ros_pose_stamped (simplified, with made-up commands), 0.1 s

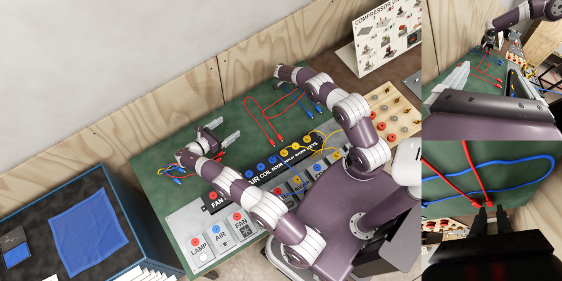R 485 -490 45, -18 -56 -81, 95 -30 0, 24. L 552 -33 214, -17 -96 -20, -97 14 19, 94. Base. Camera 85 398 1554, 33 -23 -91, -76 -64 -12
right_pose: {position: {x: 0.4847, y: -0.4900, z: 0.0449}, orientation: {x: 0.768, y: 0.560, z: -0.250, w: 0.185}}
right_gripper: {position: 0.0238}
left_pose: {position: {x: 0.5517, y: -0.0330, z: 0.2137}, orientation: {x: 0.551, y: -0.545, z: 0.357, w: 0.521}}
left_gripper: {position: 0.0935}
base: {forward: 0.0000, left: 0.0000, turn_left: 0.000}

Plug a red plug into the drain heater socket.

right_pose: {position: {x: 0.4835, y: -0.4906, z: 0.0427}, orientation: {x: 0.774, y: 0.558, z: -0.239, w: 0.178}}
left_pose: {position: {x: 0.5533, y: -0.0338, z: 0.2135}, orientation: {x: 0.545, y: -0.553, z: 0.364, w: 0.515}}
base: {forward: 0.0000, left: -0.0001, turn_left: 0.000}
